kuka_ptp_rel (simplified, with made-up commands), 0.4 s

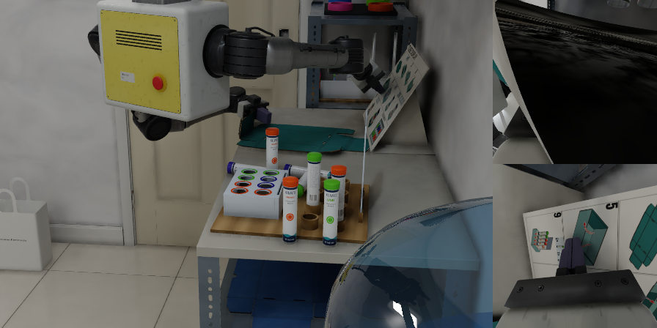R joints 83 17 -99 46 45 -48 4, 823 -220 982, 74 -22 -64, 44 -57 69, 0. L joints 30 12 -26 76 103 -86 100, 508 26 910, -28 -95 -15, 96 -28 0, 0. Torso joints 360. Base. Camera -1293 -1208 1528, 76 56 -34, 59 -81 0

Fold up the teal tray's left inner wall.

R: PTP_REL {A1 0.29, A2 0.42, A3 0.41, A4 -0.88, A5 0.80, A6 0.98, A7 -1.93}
R: GRIP(5.0)
L: PTP_REL {A1 -1.54, A2 0.46, A3 -0.07, A4 2.74, A5 -0.21, A6 0.70, A7 1.04}
